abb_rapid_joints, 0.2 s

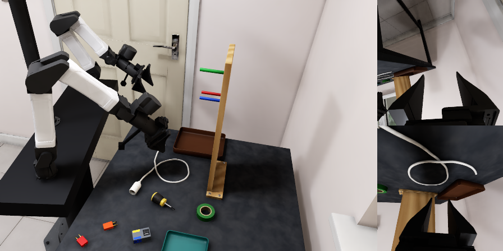R joints 18 7 128 0 91 11, 448 -165 107, 67 21 -71, -18 98 12, 37. L joints -10 -27 168 -20 70 -25, 346 308 101, 85 -20 -49, 33 92 19, 75. Camera 504 -1029 828, 4 81 -58, 100 -1 6
T_ROB_R: MoveAbsJ [18.3,7.4,127.6,0.3,90.6,10.6], vmax, fine, tool0;
T_ROB_R: g_MoveTo 37.0;
T_ROB_L: MoveAbsJ [-9.9,-27.1,168.3,-19.6,69.9,-24.7], vmax, fine, tool0;
T_ROB_L: g_MoveTo 75.0;

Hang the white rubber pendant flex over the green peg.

T_ROB_R: MoveAbsJ [21.9,16.8,117.0,2.8,94.5,11.3], vmax, fine, tool0;
